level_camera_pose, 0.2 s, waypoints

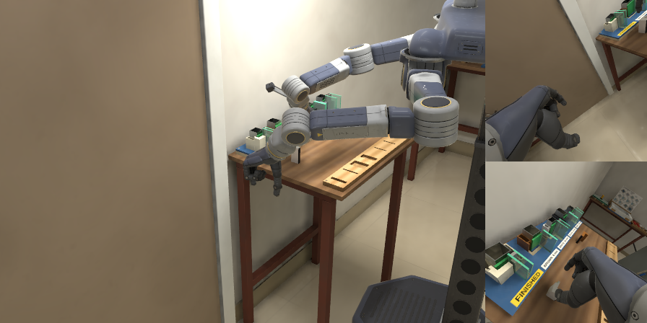R 161 767 1676, -16 98 10, 53 0 85, 27, tips 15 18 124, 15 76 125, 6 44 74, -10 40 66, -21 39 59. L 34 700 1191, 0 100 0, 72 0 -70, 43, tips 15 -7 125, 15 -86 125, 6 -43 74, -10 -40 66, -21 -39 59. Base. Camera 880, -2 46 89, 100 3 0
R540692669484598510553500585027t500500500i500500500m500500500r500500500l500500500 L508675548500600500572500430043t500500500i500500500m500500500r500500500l500500500 B500500500

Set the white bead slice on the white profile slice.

R540696667484598511560501580027m500500499 Li499499501l500500499
